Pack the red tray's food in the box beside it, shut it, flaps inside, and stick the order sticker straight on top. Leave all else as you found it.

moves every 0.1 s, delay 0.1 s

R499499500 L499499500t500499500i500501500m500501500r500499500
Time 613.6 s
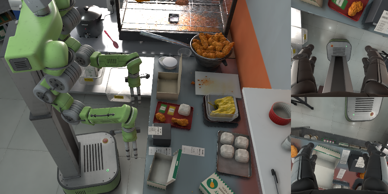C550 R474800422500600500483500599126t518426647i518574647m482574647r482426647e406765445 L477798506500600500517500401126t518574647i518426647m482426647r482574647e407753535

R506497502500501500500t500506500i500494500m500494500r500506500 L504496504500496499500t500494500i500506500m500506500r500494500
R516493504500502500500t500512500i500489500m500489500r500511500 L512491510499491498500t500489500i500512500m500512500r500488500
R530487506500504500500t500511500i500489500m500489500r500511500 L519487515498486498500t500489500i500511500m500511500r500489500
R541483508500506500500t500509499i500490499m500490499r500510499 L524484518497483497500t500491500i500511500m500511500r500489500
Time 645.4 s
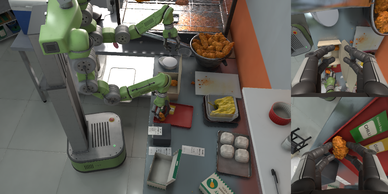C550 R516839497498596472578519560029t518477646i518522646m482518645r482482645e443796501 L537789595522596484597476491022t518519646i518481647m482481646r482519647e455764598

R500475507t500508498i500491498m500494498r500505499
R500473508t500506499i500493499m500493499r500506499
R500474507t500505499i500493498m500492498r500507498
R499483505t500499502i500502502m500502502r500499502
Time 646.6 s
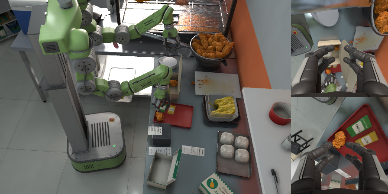C550 R516828500496597475582518554042t518471647i518528647m482528647r482472647e446789501 L537789595522596484597476491022t518519646i518481647m482481646r482519647e455764598

R498503497505512501500m500511500
R498503496506513501500
R497504496506513501500
R498503496505513501500
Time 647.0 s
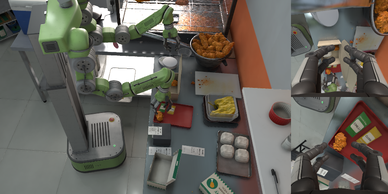C550 R516829499490598484590516540061t518461647i518538647m482538647r482462647e448787500 L537789595522596484597476491022t518519646i518481647m482481646r482519647e455764598

R497504496505513501500
R497504496505513501500
R497503496505513501500
R498503497505513501500
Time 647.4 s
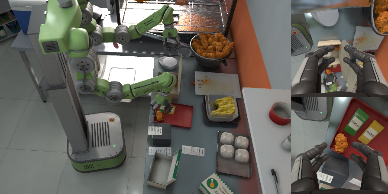C550 R515831497486599493596515524062t518461647i518539647m482539647r482461647e448787497 L537789595522596484597476491022t518519646i518481647m482481646r482519647e455764598

R498503497505512501500
R498504497504511501500
R498508497503507501500
R498513499501503500500
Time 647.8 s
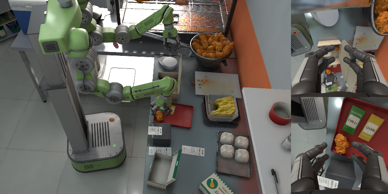C550 R514834496484599501598516510062t518461647i518539647m482539647r482461647e449788496 L537789595522596484597476491022t518519646i518481647m482481646r482519647e455764598

R499517500
R499518500
R501516500
R503512500
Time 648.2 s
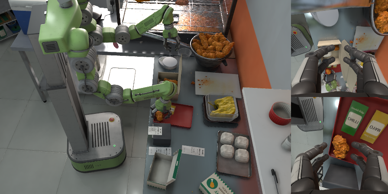C550 R515841496484599501598516509062t518461647i518539647m482539647r482461647e448793496 L537789595522596484597476491022t518519646i518481647m482481646r482519647e455764598

R503506500
R501502500
Rm500502500
Rt500502500i500498500m500499500r500502500
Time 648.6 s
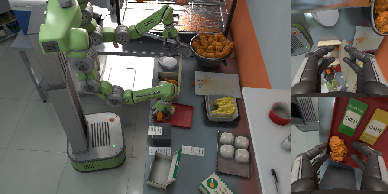C550 R516842496485599501598515509062t518461647i518539647m482537646r482461647e449794496 L537789595522596484597476491022t518519646i518481647m482481646r482519647e455764598

Rt500507500i500493500m500493500r500507500
Rt500512500i500488500m500488501r500512500
Rt500512500i500488500m500488501r500512500
Rt500509500i500488500m500489500r500512500
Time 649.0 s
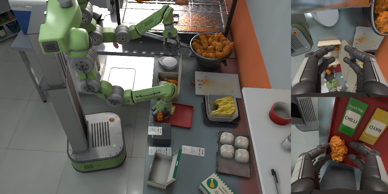C550 R516843496485599501598515509044t518469647i518528647m482527647r482471647e449794496 L537789595522596484597476491022t518519646i518481647m482481646r482519647e455764598

Rt500500499i500488500m500489500r500512500
Rt500504499i500498499m500497499r500503499
Rt500508498i500495497m500494497r500506497
Rt500510498i500495497m500494497r500508496
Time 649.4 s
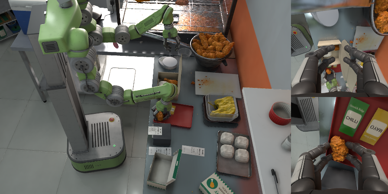C550 R516843496484599501598516509037t518470647i518523646m482522646r482475647e449793496 L537789595522596484597476491022t518519646i518481647m482481646r482519647e455764598

R499497500t500509498
R499492500t500509498i500494499m500494498r500508498
R499489500t500507498i500492498m500492498r500508498
R499487500t500505498i500494498m500494498r500506498
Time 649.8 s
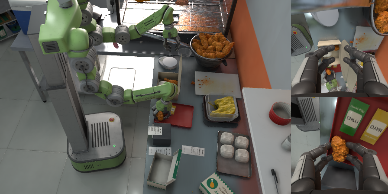C550 R516840496484599501598516510035t518473646i518523646m482522646r482477646e449793496 L537789595522596484597476491022t518519646i518481647m482481646r482519647e455764598

R499480500t500505499i500493498m500493498
R499472500t500506499i500492498m500492498r500508498
R499470500t500507498i500490497m500490497r500509497
R499473500t500508498r500510497
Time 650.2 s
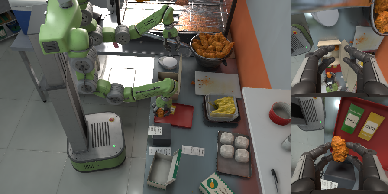C550 R516831496485599501598515510034t518473646i518523646m482522646r482477646e450786496 L537789595522596484597476491022t518519646i518481647m482481646r482519647e455764598

R499482500
Rt500507498i500490497
hold
hold
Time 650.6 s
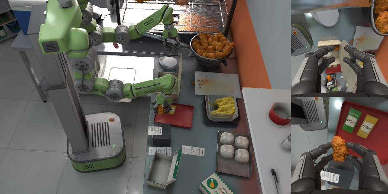C550 R516827496484599501598515509034t518473646i518523646m482522646r482477645e450781496 L537789595522596484597476491022t518519646i518481647m482481646r482519647e455764598

R502498510499494498500
R504496520498488497500e501496508 Le501501500
R506494528497484496500
R506493531496482495500
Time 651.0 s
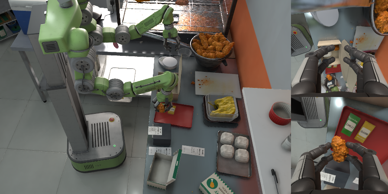C550 R517825502488599497597513523034t518473646i518523646m482522646r482477645e450780498 L537789595522596484597476491022t518519646i518481647m482481646r482519647e455764598

R506493533496481495500
R505492532496481496500
R506492532495481496500
R508493532495481496500
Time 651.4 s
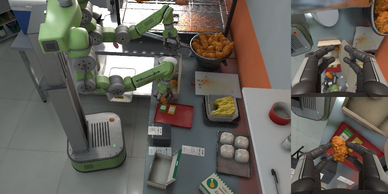C550 R521823516496599488588509547034t518473646i518523646m482522646r482477645e450780504 L537789595522596484597476491022t518519646i518481647m482481646r482519647e455764598

R510494531495481497500
R511495531494481498500
R512498531494481498500
R512500531494481498500
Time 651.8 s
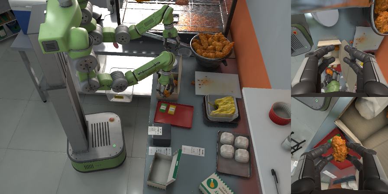C550 R526821528504598479572512568034t518473646i518523646m482522646r482477645e454778512 L537789595522596484597476491022t518519646i518481647m482481646r482519647e455764598

R512503530493481498500
R513506528493481499500
R513510526492481499500
R513515524492482499500
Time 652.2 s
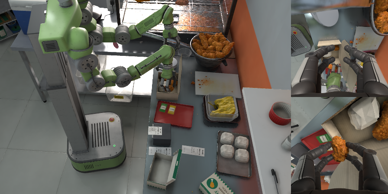C550 R532824540511595471552520583034t518473646i518523646m482522646r482477645e458777520 L537789595522596484597476491022t518519646i518481647m482481646r482519647e455764598

R511522520493483499500
R509526516494486500500
R506527509497492500500
R504525504
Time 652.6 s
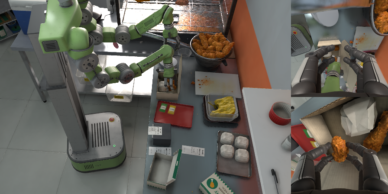C550 R536834547517592465535528590034t518473646i518523646m482522646r482477645e461778526 L537789595522596484597476491022t518519646i518481647m482481646r482519647e455764598

R501521500
R500516498t500505499i500492498m500493498r500507499
R500508498t500502499i500497499m500497499r500502499
R499503498500499500500t500499500i500501500m500501500r500499500
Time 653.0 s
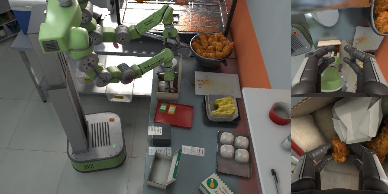C550 R537841547518592465535527590034t518473646i518523646m482522646r482477646e461779526 L537789595522596484597476491022t518519646i518481647m482481646r482519647e455764598

Rt500499500
Rt500498500i500502500m500502500r500499500
Rt500498500i500502500m500502500r500498500
Rt500496500i500504500m500504500r500496500
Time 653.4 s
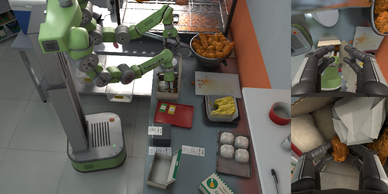C550 R537841547518592465534527590039t518470646i518525646m482524646r482475646e461779526 L537789595522596484597476491022t518519646i518481647m482481646r482519647e455764598

R499499500t500498500
Ri500504500m500505500r500496500
Ri500504500m500505500r500497500
R499499499
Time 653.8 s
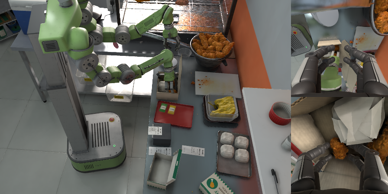C550 R537841547518592465534527590046t518468646i518530646m482529646r482470646e461779526 L537789595522596484597476491022t518519646i518481647m482481646r482519647e455764598

Ri500502501m500502501r500498501
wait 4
R499500498i500502500
hold
hold
hold
R499487498
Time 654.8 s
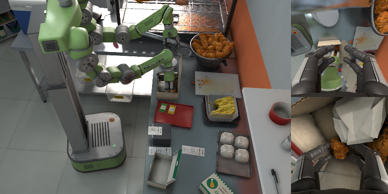C550 R537841547518592465534527590047t518468646i518532646m482531647r482469647e461779526 L537789595522596484597476491022t518519646i518481647m482481646r482519647e455764598

R497475497500499500500
R497471495500493503500r500498499
R495477493501487506500t500502501i500498501m500498500r500501500
R495479492501483508500t500503500i500495500m500495499r500506499
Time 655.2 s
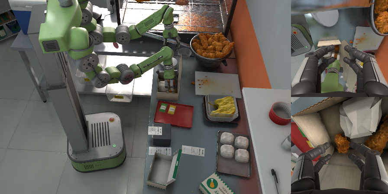C550 R536832546518593467527528592048t518468646i518533646m482531647r482468646e460778524 L537789595522596484597476491022t518519646i518481647m482481646r482519647e455764598

R495481490501482509500t500501500i500498500m500499500r500502500
R494483488501482508500
R493486486501482508500
R492489484501482508500
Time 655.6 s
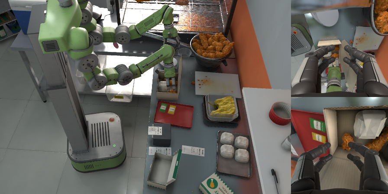C550 R534825542515595473500528596044t518470647i518530647m482529647r482471646e458776519 L537789595522596484597476491022t518519646i518481647m482481646r482519647e455764598

R492490482502482507500
R492493481502481507500
R492495480502481507500
R493498480502481506500r500499500
